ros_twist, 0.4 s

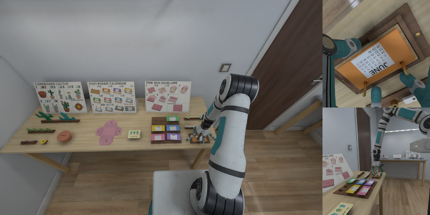R 493 -145 25, 0 0 -100, 100 -1 0, 78, tips 0 -47 147, 112 -36 130, 28 38 147, -28 38 147, -112 -36 130. Base. Camera 21 184 936, 66 -2 -75, -3 -100 0

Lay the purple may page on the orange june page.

twist: {linear: {x: 0.006, y: 0.101, z: 0.094}, angular: {x: 0.00, y: 0.00, z: -0.06}}
gripper: {position: 0.078}
thumb: {thumb_x: 0.000, thumb_y: 0.000, thumb_z: 0.000}
index: {index_x: 0.003, index_y: -0.002, index_z: -0.004}
middle: {middle_x: 0.000, middle_y: 0.000, middle_z: 0.000}
ring: {ring_x: 0.000, ring_y: 0.000, ring_z: 0.000}
little: {little_x: -0.004, little_y: -0.002, little_z: -0.004}
cmd_vel: {linear: {x: 0.000, y: 0.000}, angular: {z: 0.000}}
